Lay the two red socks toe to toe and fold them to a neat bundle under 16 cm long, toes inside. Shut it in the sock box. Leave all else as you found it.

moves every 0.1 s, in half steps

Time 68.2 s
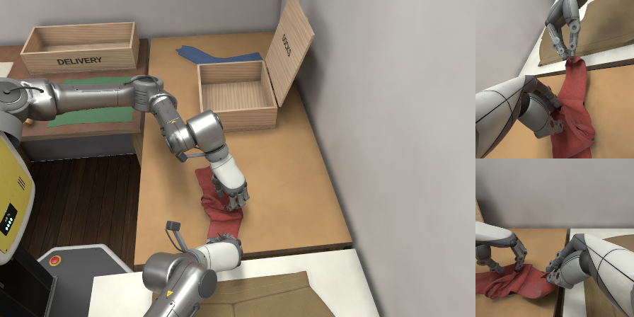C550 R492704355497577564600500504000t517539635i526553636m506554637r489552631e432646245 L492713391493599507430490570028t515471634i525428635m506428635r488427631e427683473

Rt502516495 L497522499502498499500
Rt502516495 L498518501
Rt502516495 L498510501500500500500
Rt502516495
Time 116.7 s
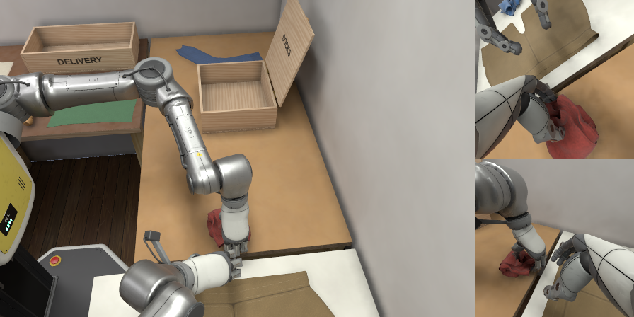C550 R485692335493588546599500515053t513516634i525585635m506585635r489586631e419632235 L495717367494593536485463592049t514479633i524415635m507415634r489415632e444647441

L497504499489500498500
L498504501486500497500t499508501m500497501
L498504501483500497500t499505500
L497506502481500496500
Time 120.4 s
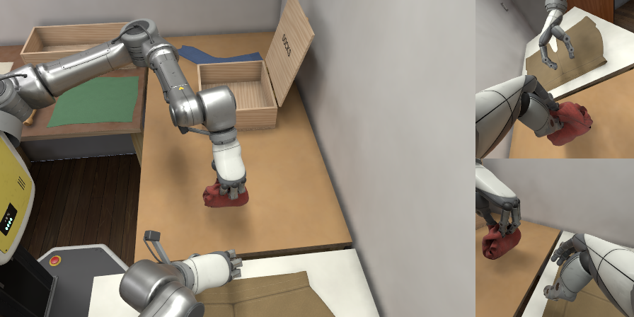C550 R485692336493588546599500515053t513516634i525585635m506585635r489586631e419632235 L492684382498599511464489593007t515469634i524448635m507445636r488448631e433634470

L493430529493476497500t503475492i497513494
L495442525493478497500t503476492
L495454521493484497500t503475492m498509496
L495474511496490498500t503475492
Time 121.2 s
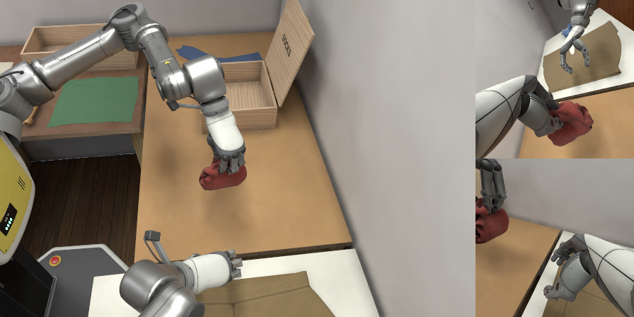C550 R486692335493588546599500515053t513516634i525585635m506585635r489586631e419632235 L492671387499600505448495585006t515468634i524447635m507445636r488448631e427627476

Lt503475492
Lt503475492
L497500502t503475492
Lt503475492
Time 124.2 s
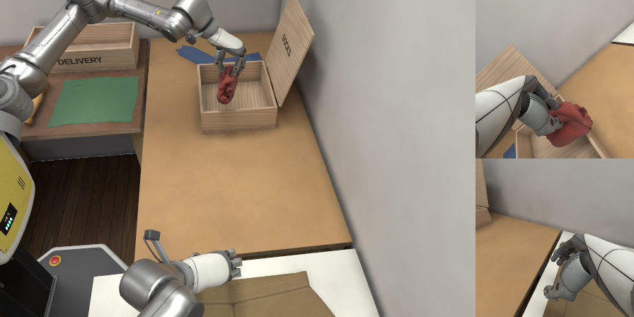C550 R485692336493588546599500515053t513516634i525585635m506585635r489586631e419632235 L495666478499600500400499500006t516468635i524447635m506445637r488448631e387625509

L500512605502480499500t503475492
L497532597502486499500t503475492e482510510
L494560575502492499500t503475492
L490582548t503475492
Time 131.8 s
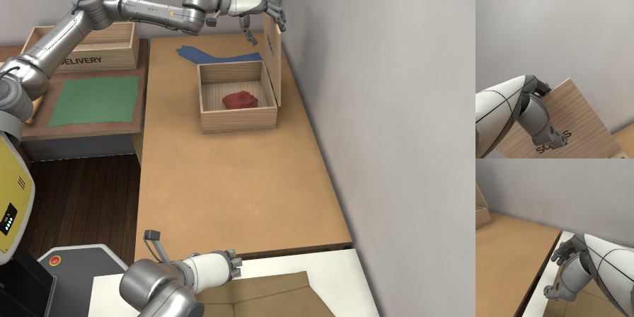C550 R485692336493588546599500515053t513516634i525585635m506585635r489586631e419632235 L520642492551586507415551489076t511495634i525403636m507403635r488403631e390630509

L404528488e421498533
L409536488498502501500e420500529
L412542488
L417552489
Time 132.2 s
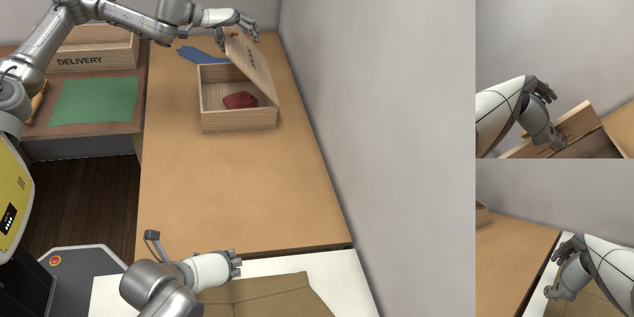C550 R485692336493588546599500515053t513516634i525585635m506585635r489586631e419632235 L501650489551586506415552490077t511496634i525404636m507403635r488403631e372630515

L423560490
L428568491
L434570492t500498500
L441576492
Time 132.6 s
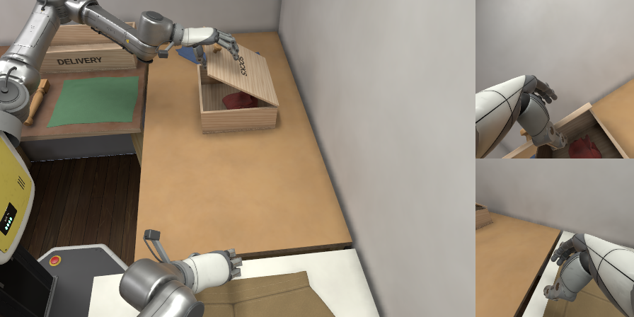C550 R485692336493588546599500515053t513516634i525585635m506585635r489586631e419632235 L486665488551586506415552490076t511496633i525404636m507403635r488403631e359630518

L449580494t500498501
L459578494
L468572496500500500500
L476560497t500498500
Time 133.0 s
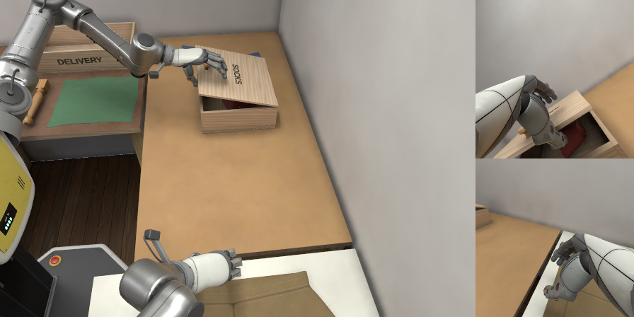C550 R485692336493588546599500515053t513516634i525585635m506585635r489586631e419632235 L478682486551586506415552490076t511496634i525404636m507403635r488403631e353632519

L484546499t500497500
L487530499
L487520499
L487514499
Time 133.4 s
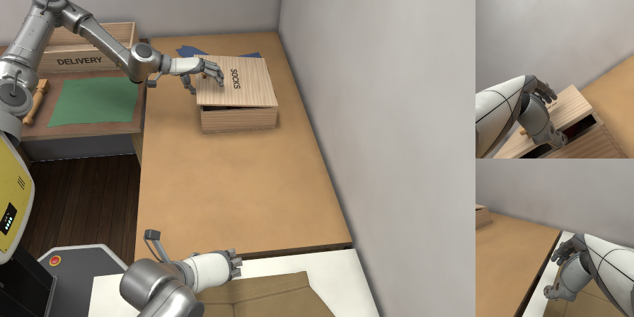C550 R485692336493588546599500515053t513516634i525585635m506585635r489586631e419632235 L476689486551586506415552490076t511495634i525404636m507403635r488403631e352634519

L489512498
L488514496
L488516496
L489516498
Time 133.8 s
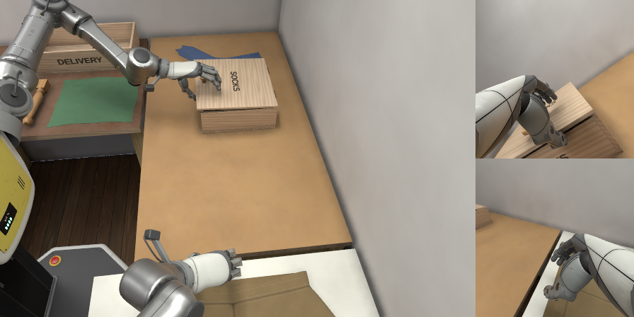C550 R485692336493588546599500515053t513516634i525585635m506585635r489586631e419632235 L474692486551586506415552490076t511495634i525404636m507403635r488403631e352635519

L490516500
L492516498
L492516498t501497500
L494510499t500499500
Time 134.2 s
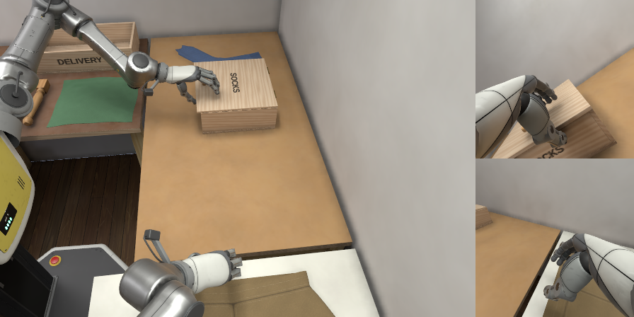C550 R485692336493588546599500515053t513516634i525585635m506585635r489586631e419632235 L472696486551586506415551490073t511493634i525404636m507403635r488403631e351636520

Lt500501500
Lt500502500
hold
L494496499
L482490498499500503500
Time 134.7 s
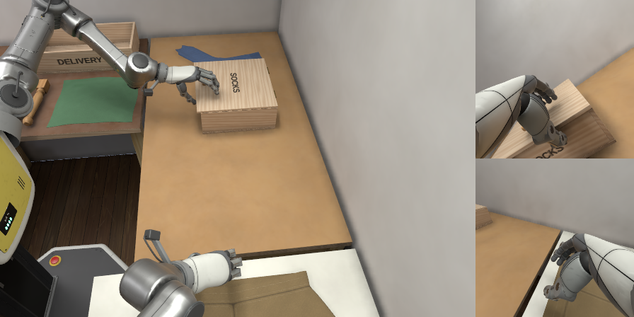C550 R485692336493588546599500515053t513516634i525585635m506585635r489586631e419632235 L472696486551586506415551490075t511494634i525404636m507403635r488403631e351636520

L468480496
L458458492499500503500
L457438494499500506500
L464426493499500506500
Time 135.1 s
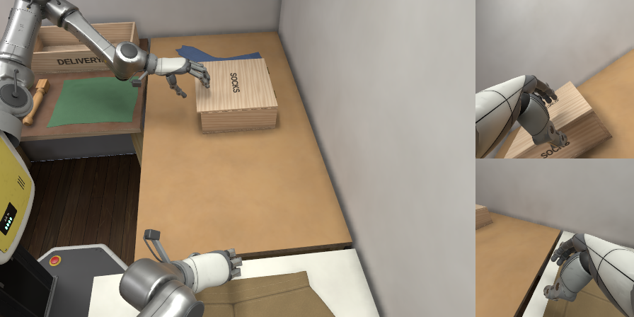C550 R485692336493588546599500515053t513516634i525585635m506585635r489586631e419632235 L463686485548588505413548489075t511494634i525404636m507403635r488403631e344627517

L472422495499500506500
L479430498501500504500
L483442497501500504500e473478489
L487456499501500504500
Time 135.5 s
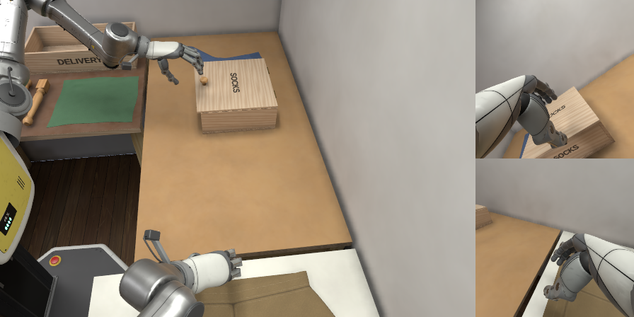C550 R485692336493588546599500515053t513516634i525585635m506585635r489586631e419632235 L459673484545589505412545489075t511494634i525404636m507403635r488403631e336618514

L490468500499500503500
L494482499499500503500
hold
hold
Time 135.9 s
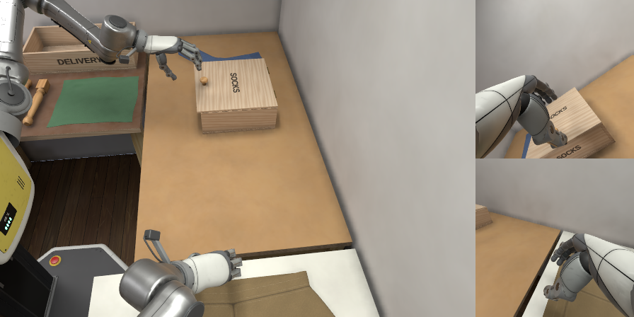C550 R485692336493588546599500515053t513516634i525585635m506585635r489586631e419632235 L459670484543590505411544489075t511494634i525404636m507403635r488403631e334616513

hold
hold
hold
hold
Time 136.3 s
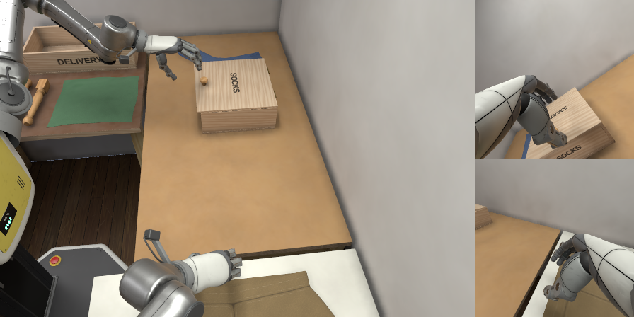C550 R485692336493588546599500515053t513516634i525585635m506585635r489586631e419632235 L459670484543590505411544489075t511494634i525404636m507403635r488403631e334616513

hold
hold
hold
hold
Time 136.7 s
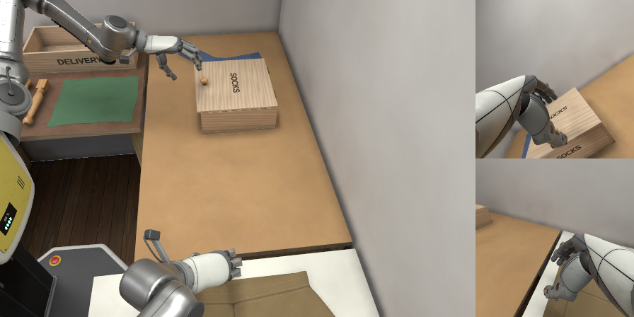C550 R485692336493588546599500515053t513516634i525585635m506585635r489586631e419632235 L459670484543590505411544489075t511494634i525404636m507403635r488403631e334616513

done
